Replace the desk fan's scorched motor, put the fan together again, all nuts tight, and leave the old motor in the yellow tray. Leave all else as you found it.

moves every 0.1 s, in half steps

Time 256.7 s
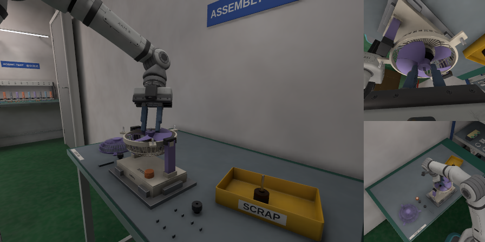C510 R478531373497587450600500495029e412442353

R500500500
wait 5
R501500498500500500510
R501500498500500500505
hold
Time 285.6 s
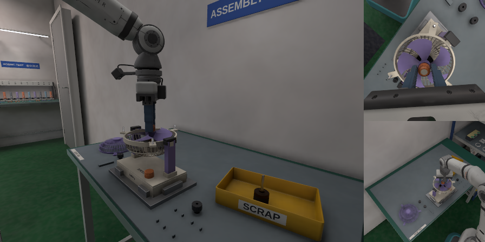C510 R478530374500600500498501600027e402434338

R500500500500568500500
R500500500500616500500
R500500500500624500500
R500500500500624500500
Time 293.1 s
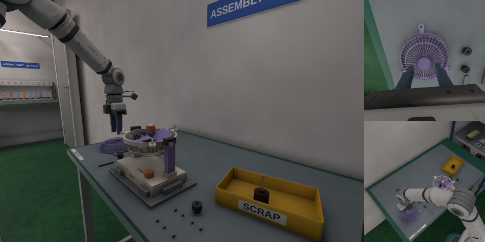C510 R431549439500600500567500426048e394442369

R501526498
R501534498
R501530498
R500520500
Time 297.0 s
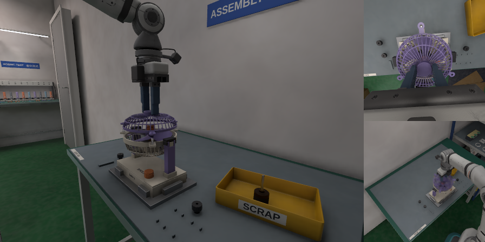C510 R478518374500600500567500426035e398432336

hold
R500502500
R500504500
R500506500
R500508500
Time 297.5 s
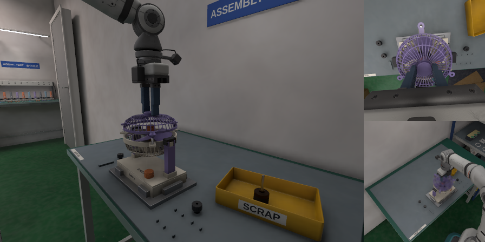C510 R479518374500600500567500426035e399433336

R500510500
R500512500
R498512499
R498512499
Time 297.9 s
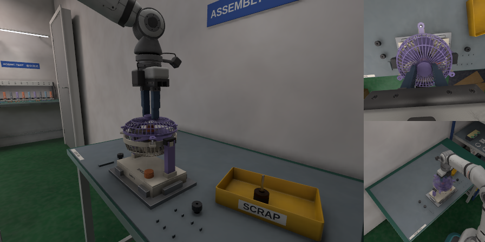C510 R478521374500600500567500426035e399433337

R500510500
R500510500
R500510500
R500510500
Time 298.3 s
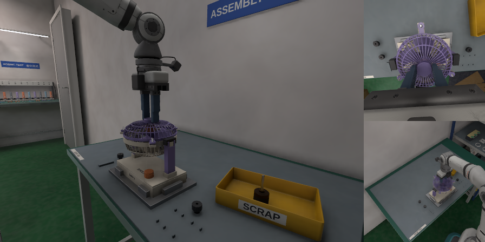C510 R478523374500600500567500426035e400433337

R500506500
hold
R500500500
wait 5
R500500500500500500513
hold
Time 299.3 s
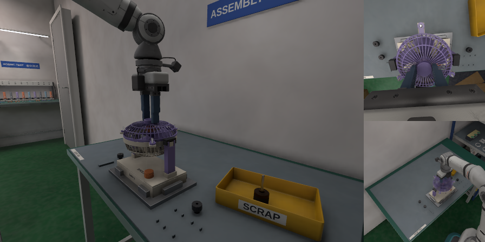C510 R478523374500600500567500426035e400433337

hold
hold
hold
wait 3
R500472500
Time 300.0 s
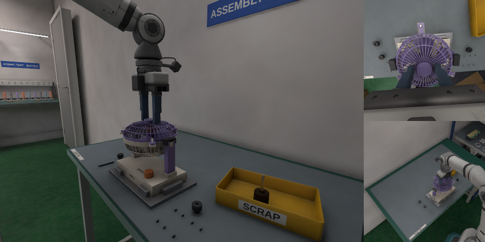C510 R478523374500600500567500426048e400433337

R497446507
R481444535
R464462570500500500482
R451486603
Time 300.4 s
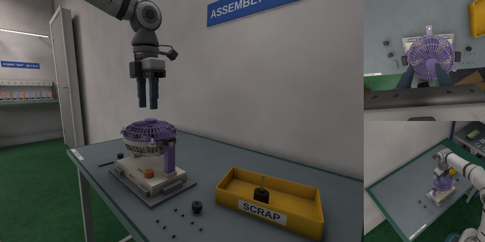C510 R475514381500600500567500426044e396432338

R442508619
R439536620
R442558614
R451586597
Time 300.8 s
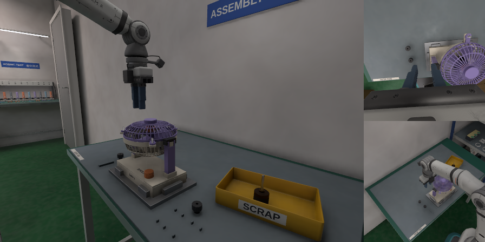C510 R463520405500600500567500426030e397434347

R461608579
R471626555
R481630535
R490612518
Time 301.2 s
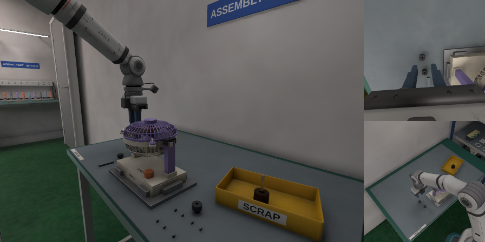C510 R456544418500600500567500426030e402440359

R495582507
R497544501
hold
hold
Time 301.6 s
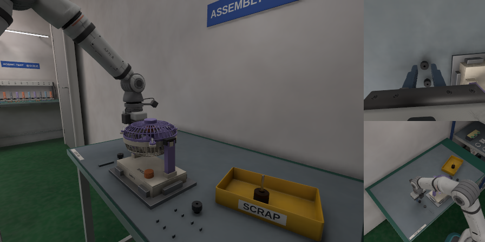C510 R456555419500600500567500426030e406443363

hold
hold
R498512499500502500500
R499526497
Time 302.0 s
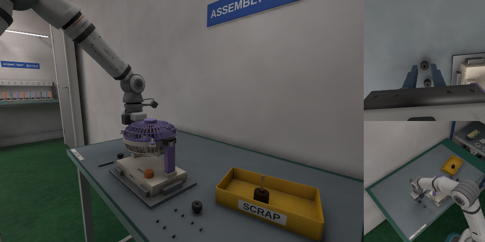C510 R456557419500600500567500425030e406443363

R498534499
R500530500
R500520500
R500510500500500500480
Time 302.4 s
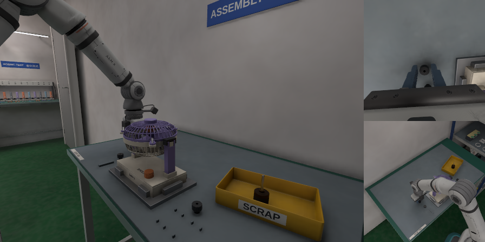C510 R456562419500600500566500425030e408445365

R500504500
R500502500
hold
hold
hold
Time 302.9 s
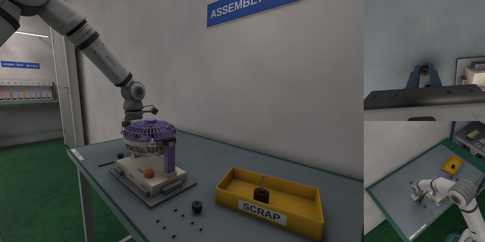C510 R456563419500600500566500425019e408445366

R501472498500496500500
R501438498500490500500
R503400497500482500500
R508378497500476500500
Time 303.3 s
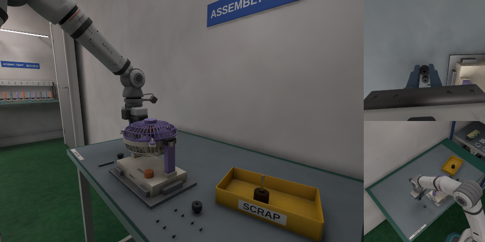C510 R456548419500600500573500432019e404442361

R514366493500474500500
R518366488499472502500
R527368481497472501500
R539374473498472499500
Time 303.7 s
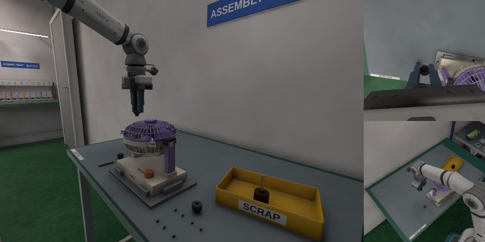C510 R461520415500600500585500448019e399436353

R554384460500472500500
R569398449500472500500
R589424437500472500500
R599454429500472500500
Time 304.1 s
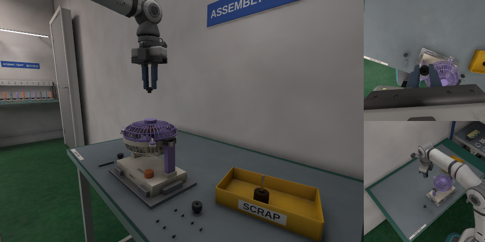C510 R476500404500600501594500467019e402436348

R602496426499474502500
R594536431498474499500
R572580448498474499500
R546606467501474498500
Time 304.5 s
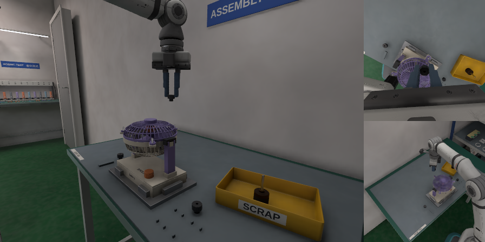C510 R493510391499600500599501485019e413440347

R522602483501478498500
R508576492500484500500
R501540498500492500500
hold
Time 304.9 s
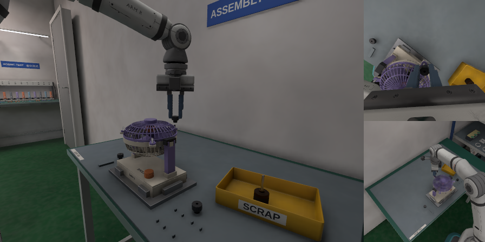C510 R496524390500600500600501495019e417443348

hold
hold
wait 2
R498502499
R498504499
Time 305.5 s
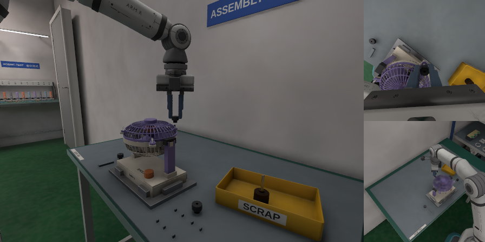C510 R495524390500600500600500495019e417443348

R500506500
R500508500
R500510500
R500510500
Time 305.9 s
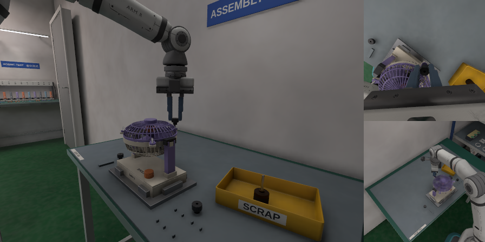C510 R495525390500600500600500495019e417443348

R500510500
R500510500
R500508500
R500508500
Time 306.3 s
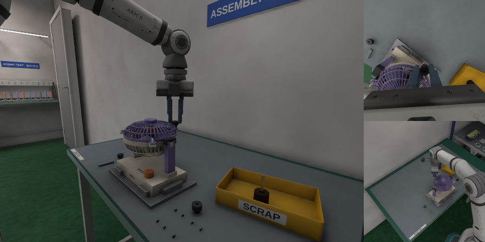C510 R495527390500600500600500495019e417443348

R500500500
hold
hold
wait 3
R503500499498546499500
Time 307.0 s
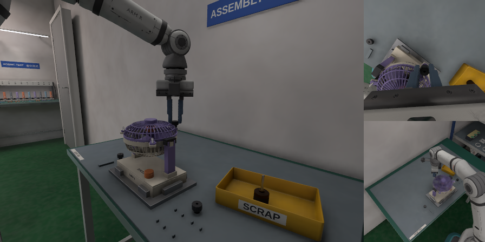C510 R495527390500600500600500492019e417443348

R504500500498594499500
R505502498498614499500
R503502497498616499500
R504502495498618499500
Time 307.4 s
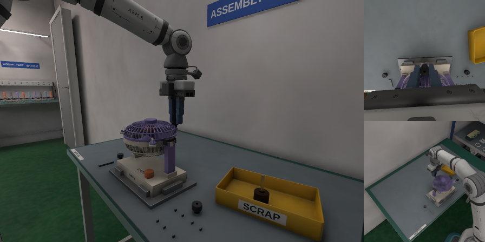C510 R496527389500600500562500422019e418443348

R502502494498618499500
R502502494498616499500
R500502496498600499510
R501500498498520499507
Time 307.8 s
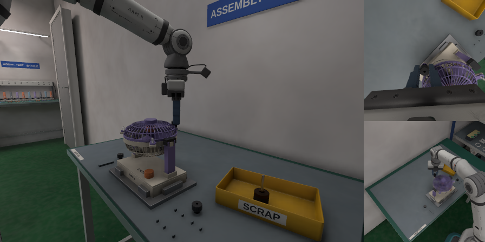C510 R496528389500600501494500400025e418443348

R499500502498432499500
R498498504500386500500
R498500506500376500500
R498500506500376500500
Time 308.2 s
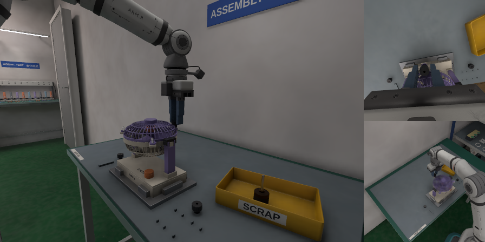C510 R496528389500600500567500426026e418443348

R496500505500376500500
R495498502500376500500
R496498500500392500484
R498500499500474500500
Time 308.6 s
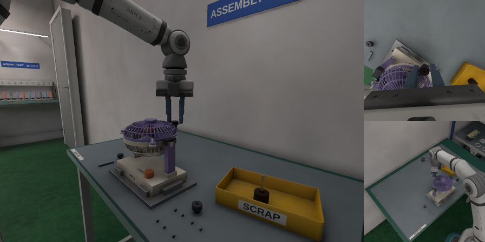C510 R495528390500600500600500495023e417443348

R503500499500566500500
R505500498500614500500
R503500497500624500500
R504500495500624500500
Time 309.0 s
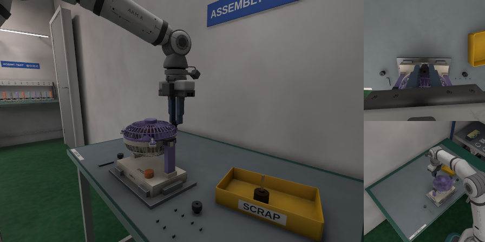C510 R496528389500600500567500425020e418443348

R502500494500626500500
R502500494500626500500
R500500496498608499510
R501500498500524500506
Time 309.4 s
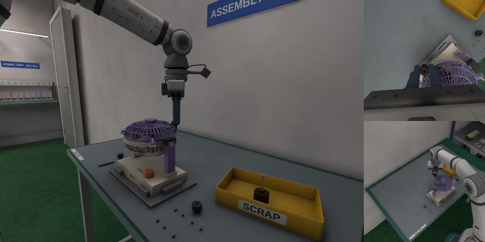C510 R496528389500600500494500400024e418443348

R499500502500434500500
R498500504500386500500
R498500506500376500500
R496500505500376500500
